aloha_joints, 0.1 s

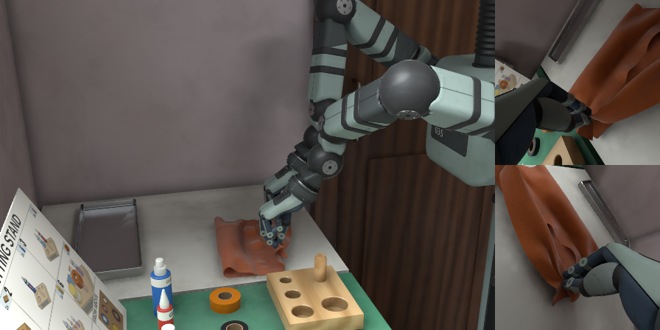R joints 132 1 16 128 20 31 10, 459 -153 34, 1 -2 -100, 100 0 1, 0, tips 13 32 106, 21 41 105, 6 41 106, -8 36 47. L joints 113 10 57 106 53 23 -7, 511 21 60, 0 1 -100, -99 17 0, 0, tips 12 -32 105, 19 -39 105, 6 -40 106, -8 -36 47. Torso joints 686. Base. Camera 784 1089 639, -19 -92 -35, -98 21 -2
[1.967, 0.182, 0.998, 1.843, 0.925, 0.398, -0.128, 0.00, 0.012, -0.032, 0.105, 0.019, -0.039, 0.105, 0.006, -0.040, 0.106, -0.008, -0.036, 0.047, 2.302, 0.025, 0.285, 2.227, 0.355, 0.548, 0.179, 0.00, 0.013, 0.032, 0.106, 0.021, 0.041, 0.105, 0.006, 0.041, 0.106, -0.008, 0.036, 0.047, 0.686, 0.000, 0.000, 0.000]

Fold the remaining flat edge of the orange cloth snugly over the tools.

[1.966, 0.182, 0.997, 1.842, 0.924, 0.398, -0.129, 0.00, 0.015, -0.056, 0.095, 0.017, -0.031, 0.101, 0.003, -0.028, 0.099, -0.008, -0.036, 0.047, 2.348, 0.076, 0.263, 2.200, 0.293, 0.483, 0.054, 0.00, 0.015, 0.058, 0.095, 0.017, 0.031, 0.101, 0.004, 0.029, 0.099, -0.008, 0.035, 0.048, 0.686, 0.000, 0.000, 0.000]
